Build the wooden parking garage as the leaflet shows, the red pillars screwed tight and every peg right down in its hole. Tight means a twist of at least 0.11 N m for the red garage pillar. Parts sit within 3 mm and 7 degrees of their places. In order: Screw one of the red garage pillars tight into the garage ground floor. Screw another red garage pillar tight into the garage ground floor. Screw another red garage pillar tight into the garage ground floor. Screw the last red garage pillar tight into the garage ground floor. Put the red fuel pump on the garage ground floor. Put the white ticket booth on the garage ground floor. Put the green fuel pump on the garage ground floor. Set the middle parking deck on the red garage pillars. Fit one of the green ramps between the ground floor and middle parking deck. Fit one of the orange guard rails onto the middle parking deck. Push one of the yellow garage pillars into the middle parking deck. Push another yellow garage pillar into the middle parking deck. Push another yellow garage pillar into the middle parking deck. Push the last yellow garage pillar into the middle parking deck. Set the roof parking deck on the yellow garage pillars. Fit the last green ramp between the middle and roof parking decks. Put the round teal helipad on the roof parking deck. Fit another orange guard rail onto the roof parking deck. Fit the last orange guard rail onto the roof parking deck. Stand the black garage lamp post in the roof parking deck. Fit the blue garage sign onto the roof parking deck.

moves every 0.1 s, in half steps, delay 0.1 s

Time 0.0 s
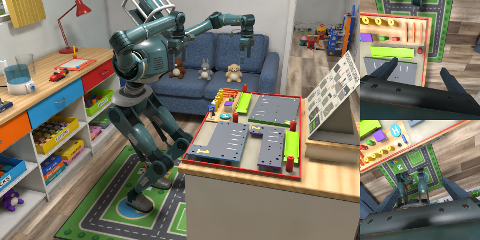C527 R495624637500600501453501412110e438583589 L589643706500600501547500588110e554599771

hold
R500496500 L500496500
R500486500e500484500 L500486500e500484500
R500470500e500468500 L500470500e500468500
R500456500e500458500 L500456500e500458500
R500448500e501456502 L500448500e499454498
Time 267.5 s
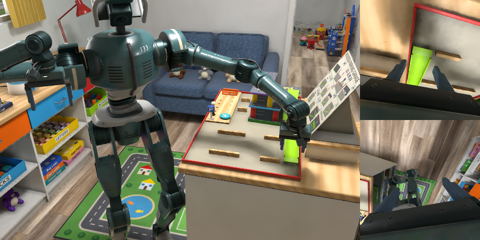C527 R390614503500600500403500478110e322589516 L606684531511594532405500531068e565615577

L500532500
L500516500
L500506500
hold
L500500500500500500460
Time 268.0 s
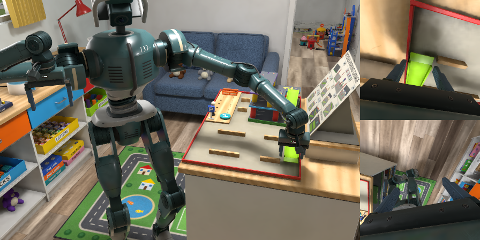C527 R390614503500600500403500478110e322589516 L606689532511594532405500531068e564617576

L500500500500500500460
L500500500500500500460
L500500500500500500460
L500500500500500500490
L500500500500500500490
L500500500500500500490
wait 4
L500484500
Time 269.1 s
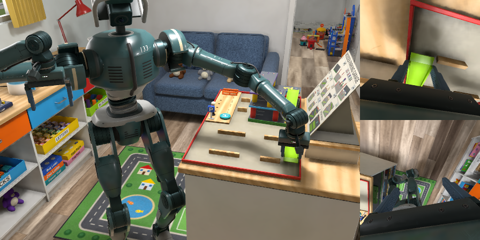C527 R390614503500600500403500478110e322589516 L606689532511594532405500531055e564617576

L500466500
L500442500
L499426498500502500500
L494416492498504501500
L486416483497508503500
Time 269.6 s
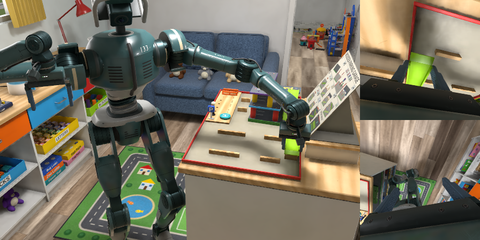C527 R390614503500600500403500478110e322589516 L606678531511594532405501532055e566612579

L473420465494516502500
L459426448493524504500
L448434434490530506500
L439440424488534507500
L435442419486536509500
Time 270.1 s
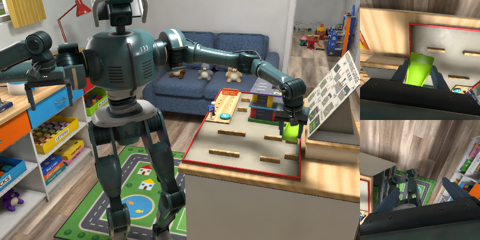C527 R390614503500600500403500478110e322589516 L596657519513597522413500550055e567604577

L435444419486536509500
L435444419488536510500
L435444419491536511500
L435444419491536511500
L435444422489536512500
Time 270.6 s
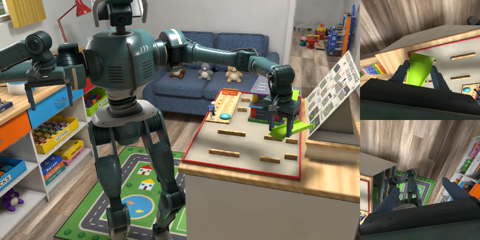C527 R390614503500600500403500478110e322589516 L579642497508599507435500576055e561599564

L439450431492532512500
L450458443495526509500
L464470457495520507500
L477480472497512505500
L488490486498506501500
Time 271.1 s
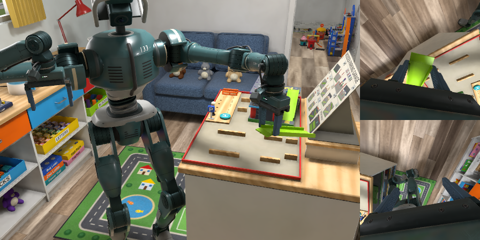C527 R390614503500600500403500478110e322589516 L566631482501600500454500589055e554594554

hold
hold
hold
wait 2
L503500500
hold
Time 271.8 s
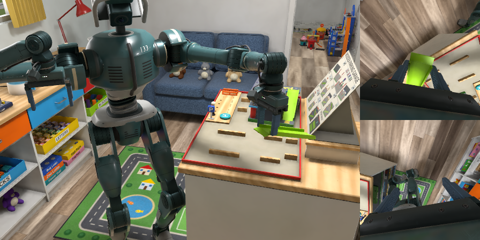C527 R390614503500600500403500478110e322589516 L565630480500600499457500590055e553593552

hold
hold
B499501504
B496505516
B492510533
B489514549
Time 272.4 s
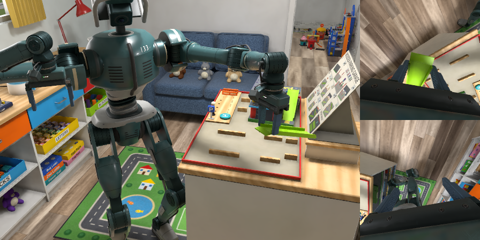C527 R392614503500600500403500476110e324589515 L567630483500600500455500589055e554593555

B486516561
B485518568
B484519568
B485518564
B487515555
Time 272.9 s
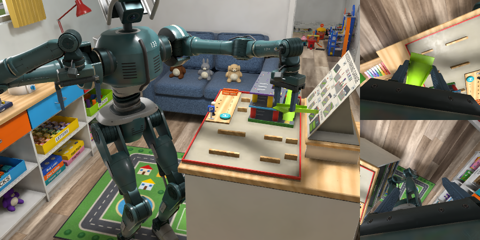C527 R419614507500600500412500453110e352589501 L594630530500600499435501576055e564593600

B491511541
B495506524
B498503511
B499504514
B497510528
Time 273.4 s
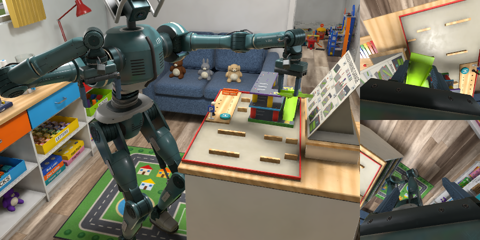C527 R431614510500600500417500444110e364589498 L602630553500600499427501568055e565593617

B495516546
B493521559
B491523567
B491523569
B492522566
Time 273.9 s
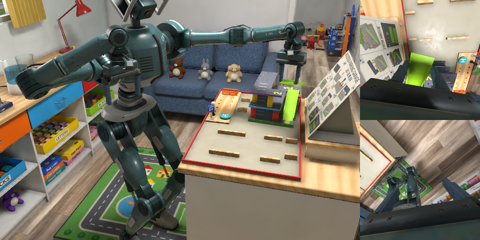C527 R451614518500600500428500431110e386589494 L613630588500600500416500555055e565593644

B493520557
B494515544
B496509528
B499504512
hold
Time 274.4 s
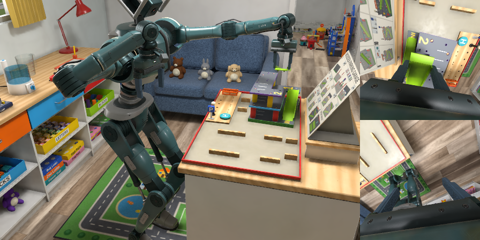C527 R471613531499600500442499418110e412589495 L617630630500600499408501538055e560593676

hold
hold
hold
hold
L500502500
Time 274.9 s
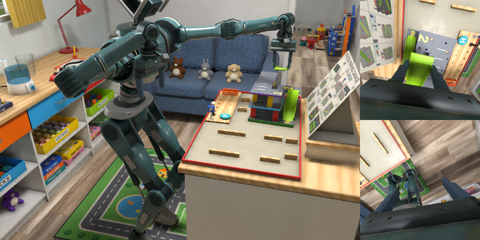C527 R471614530500600500443500418110e412589495 L617630630500600500407500538055e560593676

L500512500
L499528498
L500548497
L500564497
L500570497
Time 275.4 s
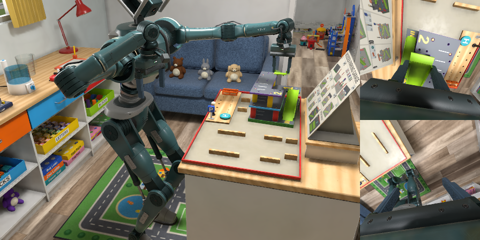C527 R471614530500600500443500418110e412589495 L617639630500600500407500538055e560598677

L500566497
L500550497
L500534500
L500516500
hold
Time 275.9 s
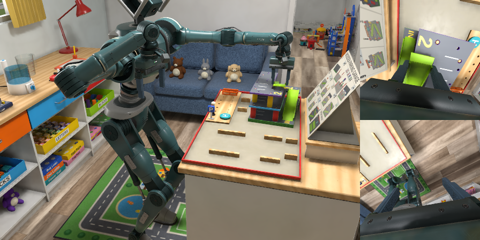C527 R471614530500600500443500418110e412589495 L617651630500600500407500538055e559603678

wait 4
L500498497
hold
L500498497
hold
L500500500
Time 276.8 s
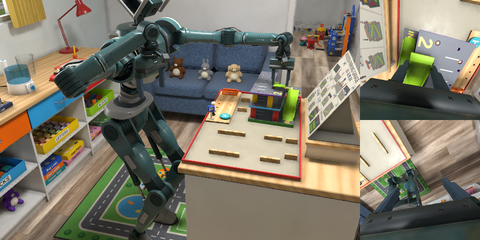C527 R471614531500600500443500418110e412589495 L617651629500600500407500538055e559603677

hold
L497504503
L494506505
L492508506
L492508506
L495510504
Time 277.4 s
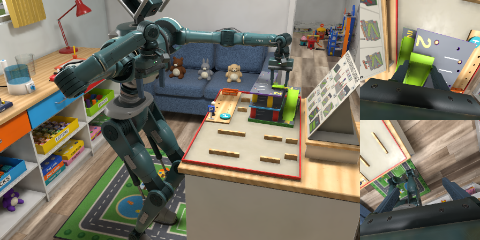C527 R471614531500600500443500418110e412589495 L616653630500600500408501538055e559604680

L498514501
L499518498
L499518498
L500518500
L500516500
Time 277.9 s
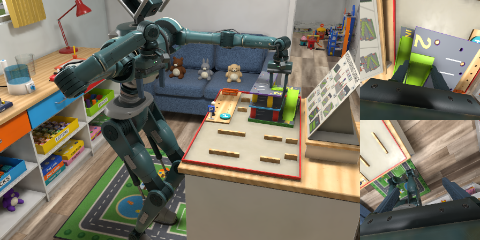C527 R471614531500600500443500418110e412589495 L615656630500600500407500538055e559606680

hold
L500512500
L500510500501500502500
L500508500
hold
hold
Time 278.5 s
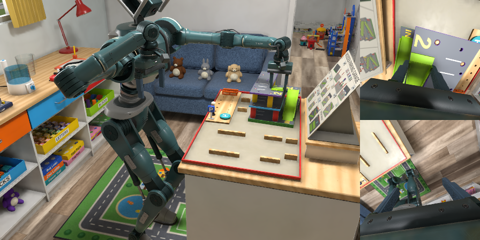C527 R471614531500600500443500418110e412589495 L615656630500600500407500538055e559606679

L500502500500500500514
L500500500
L500486500
L497468500
L490444501
L476434499
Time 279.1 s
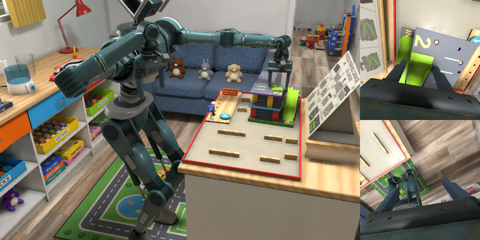C527 R471614530500600500443500418110e412589495 L615653630500600500408500538069e559604680

L445448499500498500500
L413478499
L393508500500496500497
L385526500
L382534499500496503500
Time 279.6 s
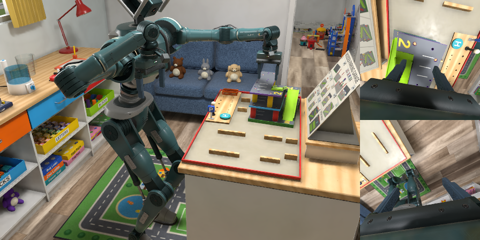C527 R471614531500600500443500418110e412589495 L598644630501600500407501536066e557603691

L382536499500496503500
L384536498500496503500
L385538500500496503500
L388546500500496503500
L398558499500496500500
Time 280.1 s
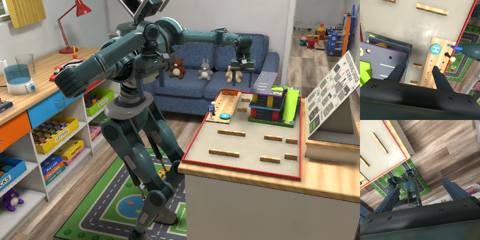C527 R471614530500600500443500418110e412589495 L565654630501600500406500533066e552611703

L429582499
L459602498
L482604500500500503500
L494590499
L500566500
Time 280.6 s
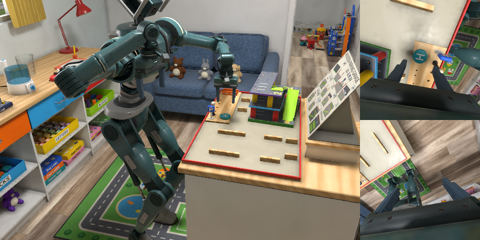C527 R471614531500600500443500418110e412589495 L551674630500600500405500532066e549620704

L500544500
L502520499
L500506500
hold
L500500500
L500502500
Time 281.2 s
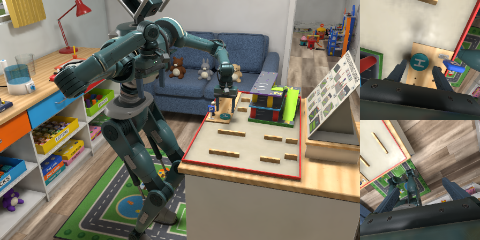C527 R471614531500600500443500418110e412589495 L551685630500600500405500532066e548624704

L501516502500498500500
L501532504
L501540504
L501536502
L501522502
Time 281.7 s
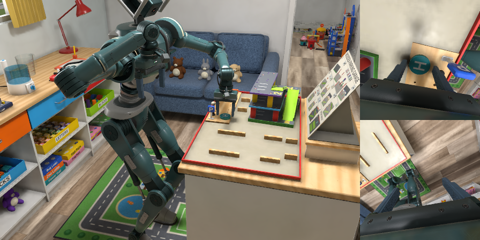C527 R471614531500600500443500418110e412589495 L552691630500600500405500531066e547626705

hold
hold
L500498500500500500460
L500498500500500500460
L500500500500500500460
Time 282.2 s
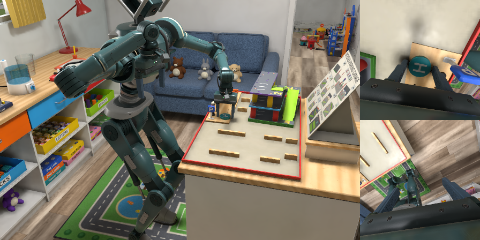C527 R471614531500600500443500418110e412589495 L552693631500600500405500531059e546627704

L500500500500500500460
L500500500500500500490
L500500500500500500490
L500500500500500500490
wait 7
L500502500
hold
hold
L498486501
L498466501
L500442500
L500424500
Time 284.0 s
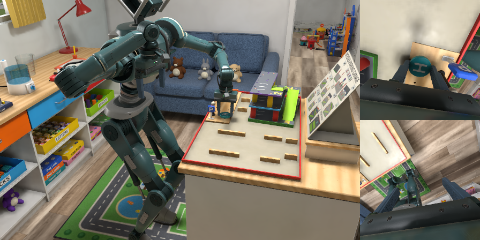C527 R471614530500600500443500418110e412589495 L552690631500600500405500531053e547625705

L500414500
L500410500500500500500
L500410500
L501412502500496500500
L511416507500482500500e510460502
